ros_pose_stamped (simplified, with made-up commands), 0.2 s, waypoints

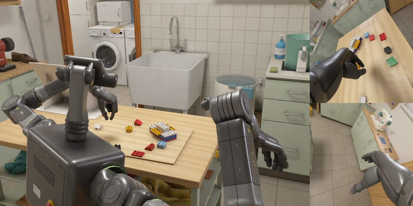R 330 -406 232, 0 0 -100, 98 -20 0, 96, tips 15 -12 123, 21 106 124, 4 106 125, -13 107 122, -28 104 102. L 389 360 114, 1 1 -100, -70 72 1, 0, tips 15 -38 125, 16 -58 126, 6 -44 74, -10 -40 66, -21 -39 60. Base. Camera -296 -776 687, 60 71 -36, 76 -65 -3
right_pose: {position: {x: 0.3295, y: -0.4060, z: 0.2321}, orientation: {x: -0.774, y: -0.634, z: -0.001, w: 0.001}}
right_gripper: {position: 0.0960}
right_thumb: {thumb_x: 0.0150, thumb_y: -0.0120, thumb_z: 0.1231}
right_index: {index_x: 0.0211, index_y: 0.1057, index_z: 0.1242}
right_middle: {middle_x: 0.0040, middle_y: 0.1063, middle_z: 0.1253}
right_ring: {ring_x: -0.0125, ring_y: 0.1067, ring_z: 0.1216}
right_little: {little_x: -0.0281, little_y: 0.1044, little_z: 0.1022}
left_pose: {position: {x: 0.3894, y: 0.3595, z: 0.1138}, orientation: {x: -0.376, y: 0.926, z: 0.005, w: 0.006}}
left_gripper: {position: 0.0000}
left_thumb: {thumb_x: 0.0150, thumb_y: -0.0385, thumb_z: 0.1247}
left_index: {index_x: 0.0158, index_y: -0.0576, index_z: 0.1256}
left_middle: {middle_x: 0.0061, middle_y: -0.0435, middle_z: 0.0741}
left_ring: {ring_x: -0.0099, ring_y: -0.0404, ring_z: 0.0661}
left_little: {little_x: -0.0211, little_y: -0.0392, little_z: 0.0600}
base: {forward: 0.0000, left: 0.0000, turn_left: 0.000}

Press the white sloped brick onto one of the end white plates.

right_pose: {position: {x: 0.3293, y: -0.4059, z: 0.2322}, orientation: {x: -0.774, y: -0.634, z: -0.002, w: 0.001}}
left_pose: {position: {x: 0.3897, y: 0.3789, z: 0.1133}, orientation: {x: -0.364, y: 0.930, z: 0.023, w: 0.050}}
left_gripper: {position: 0.0220}
left_thumb: {thumb_x: 0.0150, thumb_y: -0.0194, thumb_z: 0.1247}
left_index: {index_x: 0.0148, index_y: -0.0746, index_z: 0.1256}
left_middle: {middle_x: 0.0058, middle_y: -0.0439, middle_z: 0.0746}
left_ring: {ring_x: -0.0099, ring_y: -0.0403, ring_z: 0.0662}
left_little: {little_x: -0.0209, little_y: -0.0393, little_z: 0.0601}
base: {forward: 0.0002, left: 0.0000, turn_left: 0.000}
